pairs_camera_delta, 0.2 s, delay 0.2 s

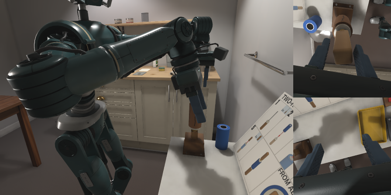R 145 36 475, 36 91 21, -32 33 -89, 72. L 199 -56 703, 3 94 34, -94 -9 34, 44. Base. Camera 1291, -4 -94 -34

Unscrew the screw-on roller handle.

R: position x=+0 y=+0 z=+0 | L: position x=+0 y=+0 z=+1 rotation rx=+1.7 ry=+49.4 rz=+17.4 | base forward=+0 left=+0 turn_left=+0.0
